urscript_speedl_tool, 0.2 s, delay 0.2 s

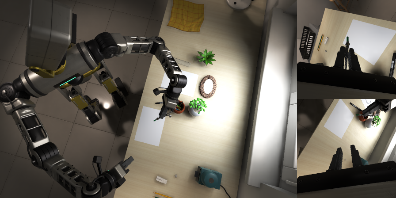R -89 771 -117, 46 81 37, 64 -59 49, 23. L 64 902 91, -34 65 -68, -2 72 69, 11. Camera 1803, 0 98 19, 100 0 0

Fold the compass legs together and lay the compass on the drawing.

speedl(in_tool([0.000, 0.000, 0.000, 0.00, 0.00, 0.00]), a=5) # right
rq_move(203) # right
speedl(in_tool([-0.074, 0.069, -0.111, 0.14, -0.10, -0.68]), a=5) # left
rq_move(255) # left
